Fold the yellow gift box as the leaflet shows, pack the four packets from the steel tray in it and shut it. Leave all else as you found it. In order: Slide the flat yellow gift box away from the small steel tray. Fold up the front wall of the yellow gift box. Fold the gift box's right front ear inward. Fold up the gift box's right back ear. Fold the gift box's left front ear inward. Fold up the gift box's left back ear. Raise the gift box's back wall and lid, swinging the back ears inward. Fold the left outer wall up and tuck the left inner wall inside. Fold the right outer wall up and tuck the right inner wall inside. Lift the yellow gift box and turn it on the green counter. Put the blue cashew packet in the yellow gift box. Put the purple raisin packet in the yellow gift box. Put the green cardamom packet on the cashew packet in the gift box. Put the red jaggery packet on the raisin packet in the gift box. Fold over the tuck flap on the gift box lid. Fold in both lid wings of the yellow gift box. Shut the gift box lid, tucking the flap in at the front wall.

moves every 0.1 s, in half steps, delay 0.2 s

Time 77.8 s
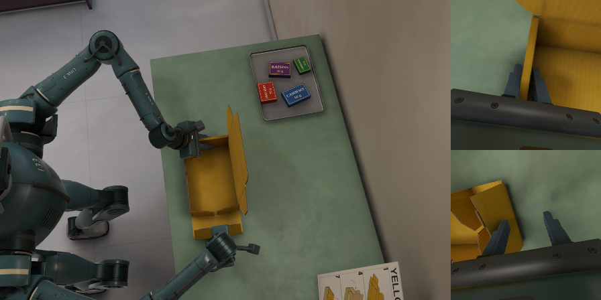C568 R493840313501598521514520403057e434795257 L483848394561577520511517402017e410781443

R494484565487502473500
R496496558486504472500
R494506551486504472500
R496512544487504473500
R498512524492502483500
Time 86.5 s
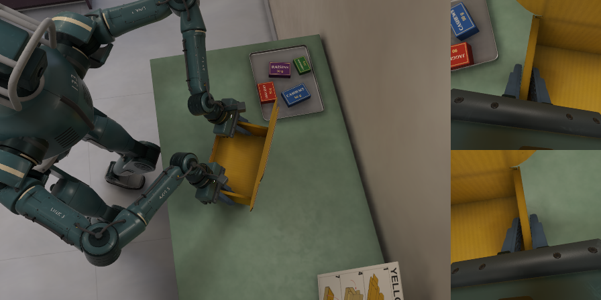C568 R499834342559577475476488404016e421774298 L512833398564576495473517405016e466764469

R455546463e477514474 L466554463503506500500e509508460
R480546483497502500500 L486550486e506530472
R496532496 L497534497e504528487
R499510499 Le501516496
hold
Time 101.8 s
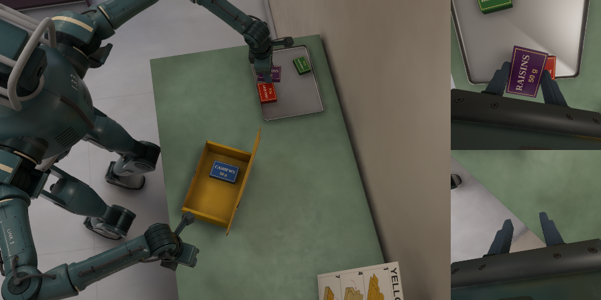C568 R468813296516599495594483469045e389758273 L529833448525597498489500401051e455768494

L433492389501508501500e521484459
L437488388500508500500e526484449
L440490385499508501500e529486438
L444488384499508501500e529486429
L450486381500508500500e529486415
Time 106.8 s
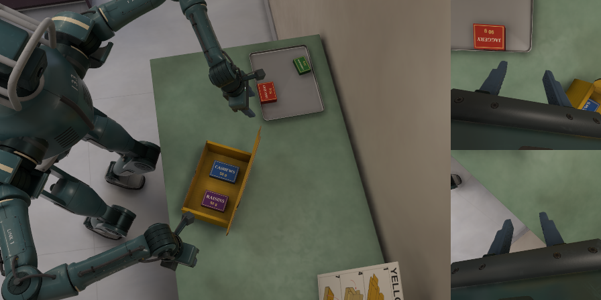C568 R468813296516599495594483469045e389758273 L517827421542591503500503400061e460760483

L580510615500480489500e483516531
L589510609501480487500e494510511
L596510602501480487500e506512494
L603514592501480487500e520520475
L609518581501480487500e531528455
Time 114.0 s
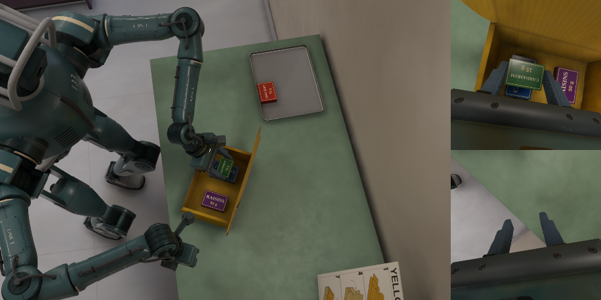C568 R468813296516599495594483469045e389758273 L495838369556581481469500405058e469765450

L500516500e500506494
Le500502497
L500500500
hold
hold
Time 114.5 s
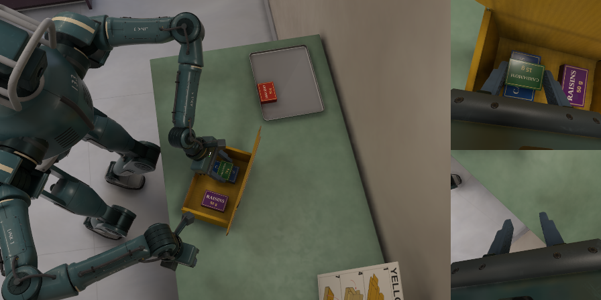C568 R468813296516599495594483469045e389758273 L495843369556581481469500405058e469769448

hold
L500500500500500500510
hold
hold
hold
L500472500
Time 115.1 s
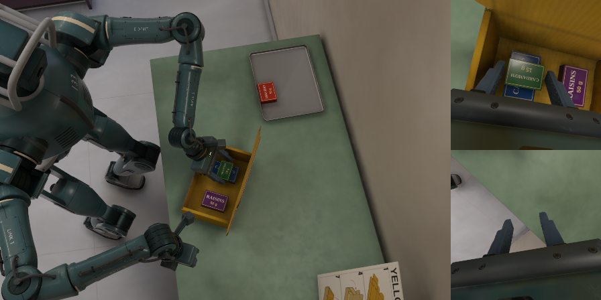C568 R468813296516599495594483469045e389758273 L495844369556581481469500405068e469769448

L500424500
L501400518500496503500
L505418551501488510500e488450551
L514454585503480517500e487468569
L522486608503476520500e486488585
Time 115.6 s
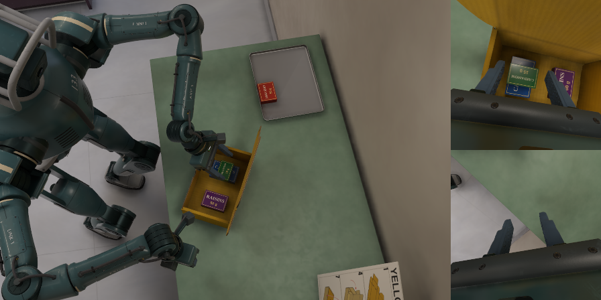C568 R468813296517599495594483469045e389758273 L495831370556581482470499405068e468762452

L531506619501474521500e483504590
L541516620501474521500e480512585
L549518615503476520500e480516573
L556520611501478518500e480518562
L559522608501480516500e481520552
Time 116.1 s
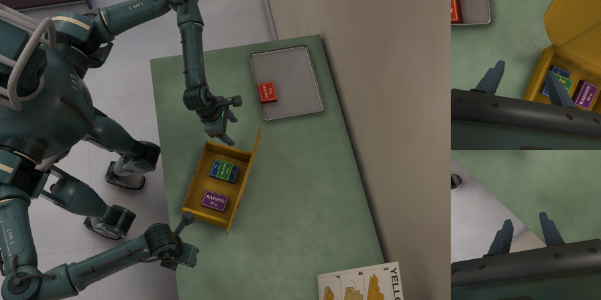C568 R468813296516599495594483469045e389758273 L502826397543590494491497400068e464759473

L563522606501482516500e483518542
L563520603501484513500e489514528
L565522602503486511500
L559524591501488510500
L548524574501492507500
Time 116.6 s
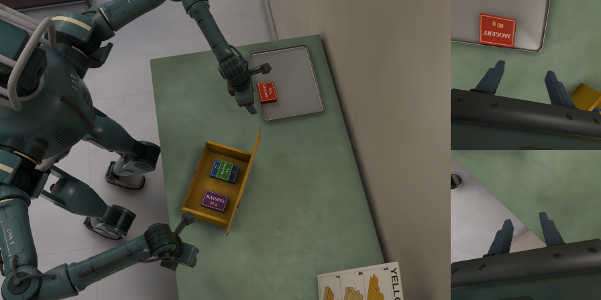C568 R468813296516599495594483469045e389758273 L518832426530596501509498400068e459764486

L530518544500496503500
L514508520
hold
hold
hold
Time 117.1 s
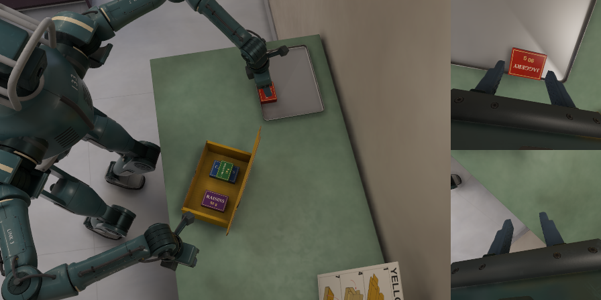C568 R468813296516599495594483469045e389758273 L529837442524597503515499401068e459768488

L506518497500498500517
L511538494
L510550496
L504548499e509512486
L500538500e506510492
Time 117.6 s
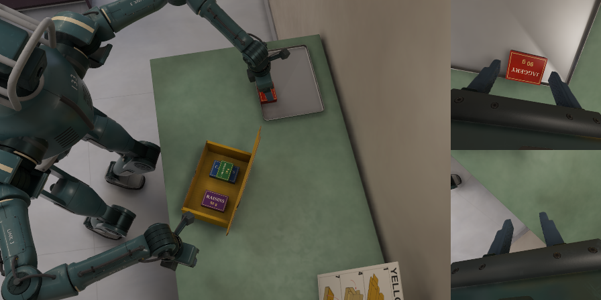C568 R468813296516599495594483469045e389758273 L530842442524597503516500401085e460770487

L500522497
L500512500
hold
L500500500
hold
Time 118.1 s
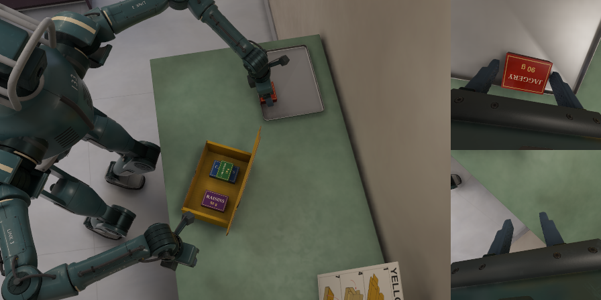C568 R468813296516598495594483469045e389758273 L530849442524597504516500401085e461773485

L500500500500500500480
L500500500
hold
hold
L500498500
L500488500
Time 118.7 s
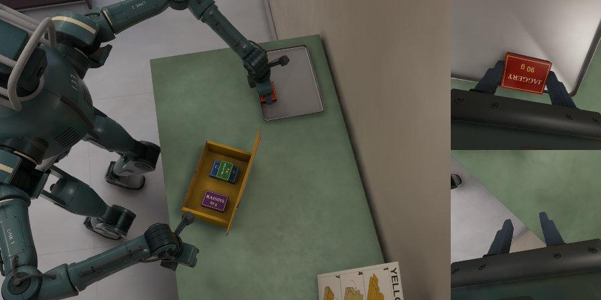C568 R468813296516599495594483469045e389758273 L530849442524597503516500401069e461773485

L500472500500500500495
L499440499
L492416491500502500500
L465424459500508500500e494460503
L437452425500514500500
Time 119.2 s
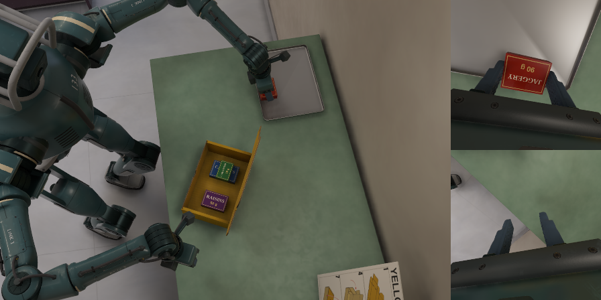C568 R468813296516599495594483469045e389758273 L530840441524597503516499401069e460771486

L421472404501518501500
L418476398501518501500
L420478394500518500500
L427476392500518500500e517476452
L433476387499518501500e521476436
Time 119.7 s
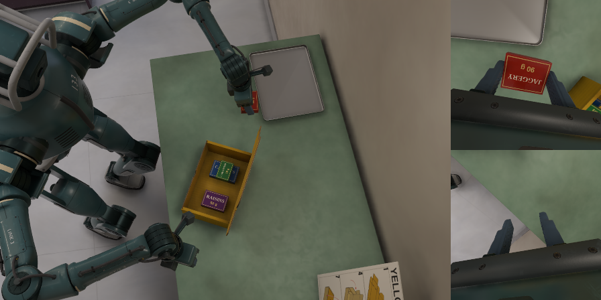C568 R468813296516599495594483469045e389758273 L512829420524597501502500400069e460763484

L441478384500518500500e521478425
L451484380500516500500e522484411
L458486375500516500500e517488401
L467492373499516501500e513498391
L471500371499516501500e506504387
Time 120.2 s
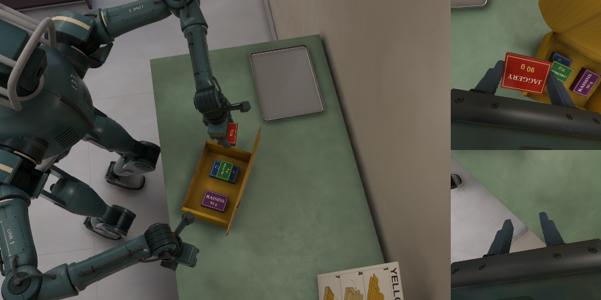C568 R468813296516599495594483469045e389758273 L496824389524597497487500401069e465758466

L472506370499516499500e499512385
L472510375499516499500e491516388
L476518397499514499500e486516407
L485520425499510499500
L493512462
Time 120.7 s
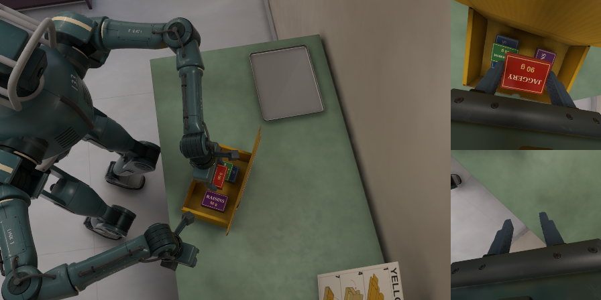C568 R468813296516599495594483469045e389758273 L488825355523597493472500404069e466759436

L499504487500502500500
hold
hold
hold
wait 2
L501498501
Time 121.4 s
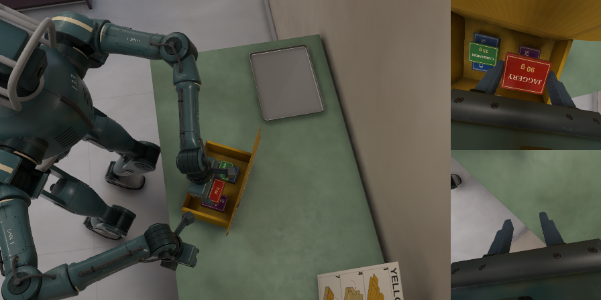C568 R468813296516599495594483469045e389758273 L486828348523597493469500405069e464762426

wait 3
L504534499
L507564496
L506572497
L501552499
L500540500
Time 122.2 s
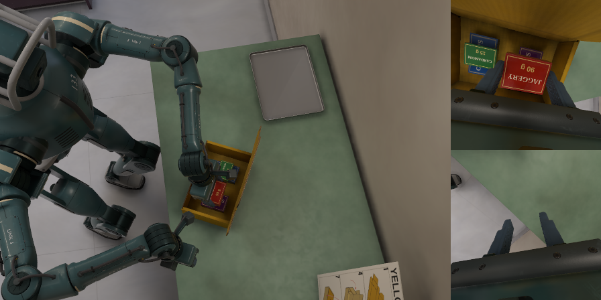C568 R468813296516599495594483469045e389758273 L487834348523597493469500405069e465766425

L500530500
L500518500
Le499494499
hold
hold
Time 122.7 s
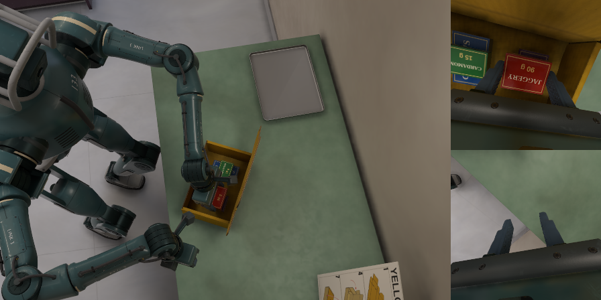C568 R468813296516599495594483469045e389758273 L487844347523597493469500405069e465772424

hold
hold
R500500500500500500460 L500500500500500500510
R500500500500500500460
R500500500500500500460
R500500500500500500464
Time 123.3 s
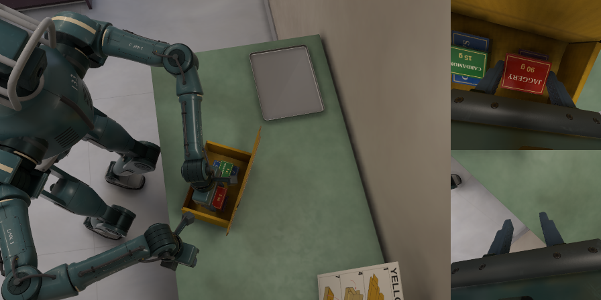C568 R468813296516599495594483469045e389758273 L487844347523597493469500405070e465771424

hold
hold
hold
hold
hold
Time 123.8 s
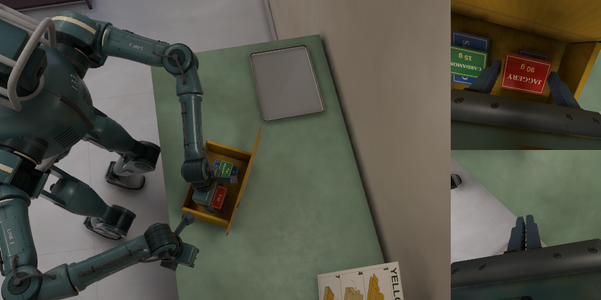C568 R468813296516599495594483469000e389758273 L487844347523597493469500405079e465771424

hold
L500468500
L500414500
R490490518 L489382514499510501500
R472474551499500499500 L469390542499528504500e507434569
R456454575 L466408573499546504500
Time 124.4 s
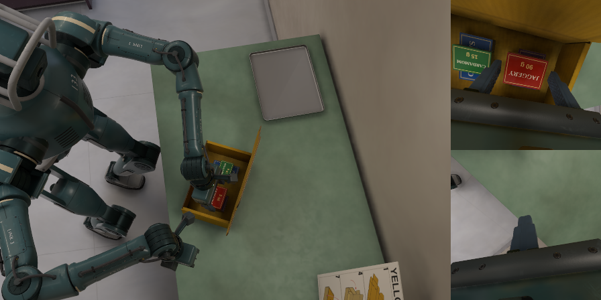C568 R468813296516599495594483469000e389758273 L488836347523597492469500405079e465767425

R442440578 L480420593500558506500
R462432575500500497500 L505426596501562507500
R504428578e534454534 L535430589500564506500
R549432581e565450557 L562438579499566507500
R576440577499500499500e579458571 L579446568500564508500
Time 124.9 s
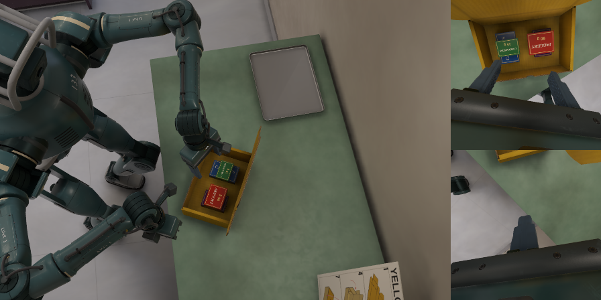C568 R458801313518598494593481470000e387752273 L483811366515598484434498425079e466755450

R590450568e582470579 L586454558501564507500
R599456563500500497500e579478585 L588460548500564506500
R599462557499500496500e573486588 L586472541499562504500
R593470548499500496500e563492587 L580488536499556504500
R588474543500500494500 L573500529500552503500
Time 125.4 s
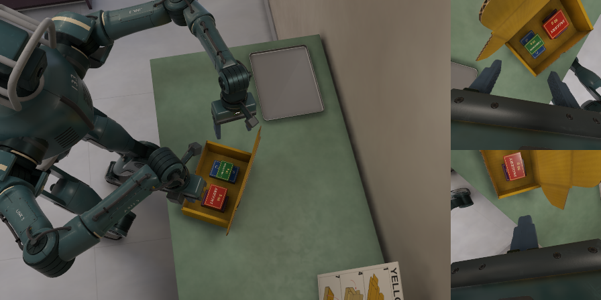C568 R477785333519598493593480470000e407742293 L503797383497598479404492475079e466757458

R585478537 L554514520501542501500
R582482534499500496500 L532524510500530500500
R575484533 L521528507500522500500
R555488524499500496500 L511528503500514500500
R532494510 L501524499
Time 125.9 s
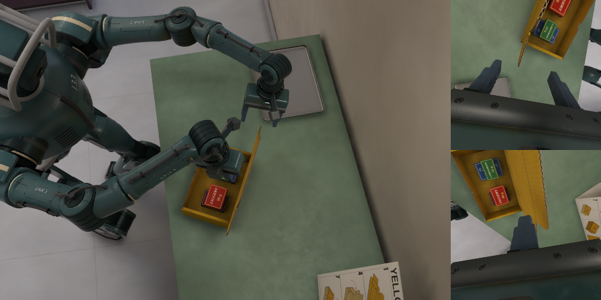C568 R500778345522597493592477470000e422742317 L519798390485597482402488516079e467759443

R523496503 L496522496
R520498506 L496520496
R523498509499500499500 L499520496
R521496507 L499520496
R513498507e505528593 L497520497
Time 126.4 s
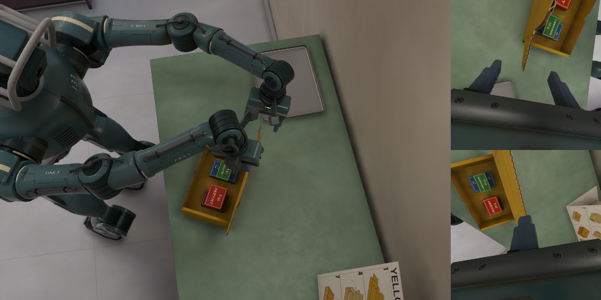C568 R510776349524597493592475470000e428746334 L520804390484597483403488522079e468763442

R504500504e500518557
R503496500500500497500e496506521 L499502499
Re496502504 L499500499
hold
R500498500
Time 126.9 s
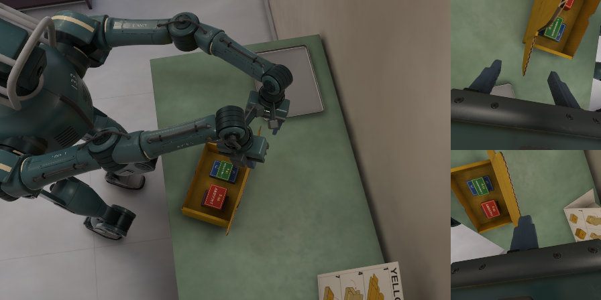C568 R513776350525597492592474470000e429750351 L519808389484597483403488522079e468765444

hold
hold
hold
R501504501e500500489 L503502503500500500460
R503508503e502496473 L504504504500500500460
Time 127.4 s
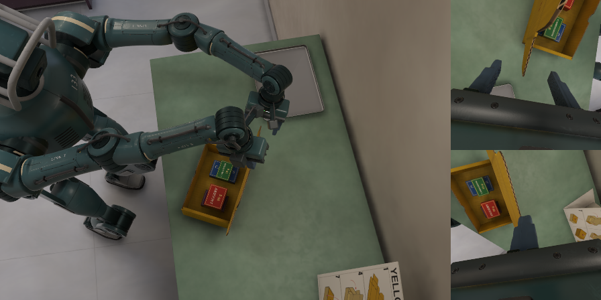C568 R512776350525597492592474470000e429750351 L519808389484597483403488522079e468765444

R501508501e502492462 L503504503501500501460
R500508500e499490459 L501502501500500500460
R499510501e499494465 L500502500500500500460
R499510504 L500500500500500500460
R499510504 L500500500500502500460
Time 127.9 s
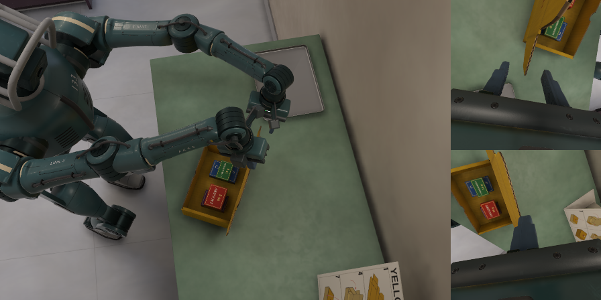C568 R513778350525597492592474470000e429749344 L520808390484597483403488522050e468765443

R499510501 L500500500500500500467
R500508503 L500500500500500500500
R500510503
R499514501
R496518501
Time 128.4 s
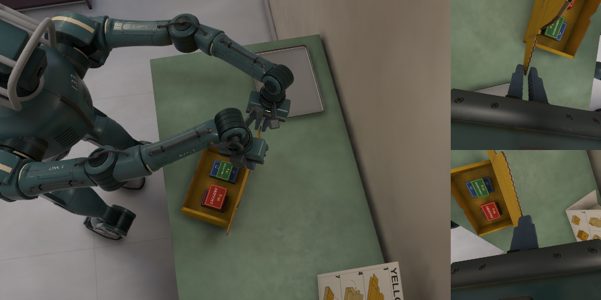C568 R513780351525597492592474470000e429748339 L520808390484597483403488522005e468765443

R487516504
R479512507
R470516510
R466520511
R462526513499498499500e485486450
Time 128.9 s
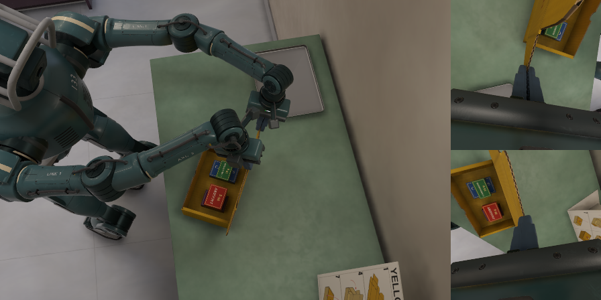C568 R510783352525596492592473470000e428747331 L520808390484597483403488523002e468765443

R460534511496498496500
R462542513497500494500
R467546510497500494500 L501500499
R475550508497500494500
R483550506497500494500
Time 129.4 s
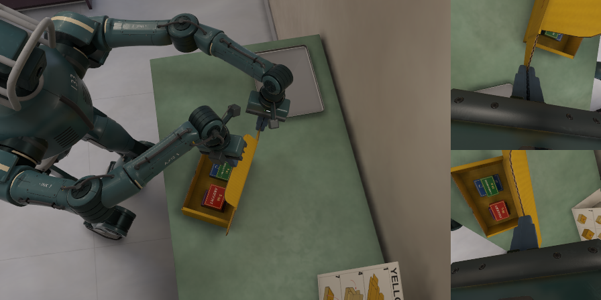C568 R500787355530595491590469470000e423743318 L520808390484597483403488522002e468765443

R492548503497500494500
R499536496
R500488469501500504500e492494486
R500440435506500514500e483482480
R495428407511500523500e479488470
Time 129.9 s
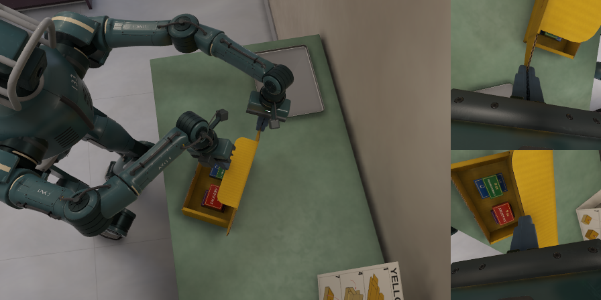C568 R496797357535593489588463471000e422746312 L520808390484597483403488522002e468765443

R486446395520500531500e485504467
R478472390530498535500e487516465
R476494391534498537500e494526472
R495528404530498530500
R520556427520498520500
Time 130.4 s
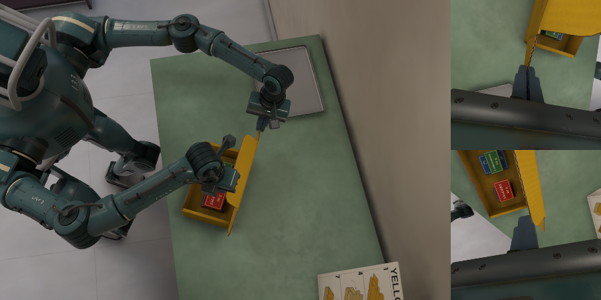C568 R493784334514599503594488468000e417745304 L520808390484597483403488523002e468765443

R527562448513500513500
R526548463508500509500
R521536473504500504500
R513522487501500501500
hold
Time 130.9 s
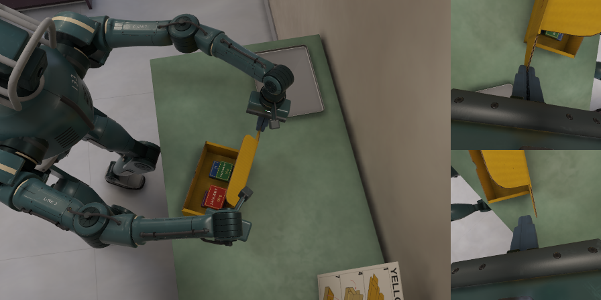C568 R496795315496597523595511470000e425757309 L520808390484597483403488523002e468765443

hold
hold
hold
hold
R500500500500500500534
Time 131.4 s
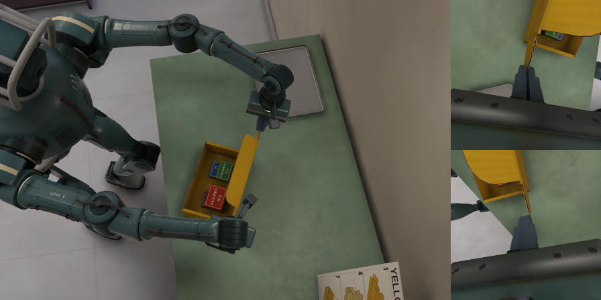C568 R498798314495597524595512470000e428759315 L520808390484597483403488523002e468765443

hold
R500500500
hold
hold
hold
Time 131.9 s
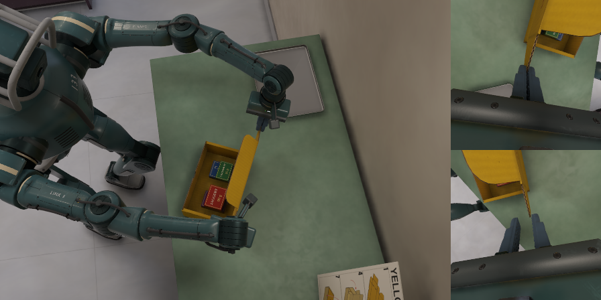C568 R498798313495597524595512470025e428759315 L520808390484597483403488523002e468765443

R504510499499500496500
R508526500496498490500
R507538504494496486500
R503542508497496489500
R499538510
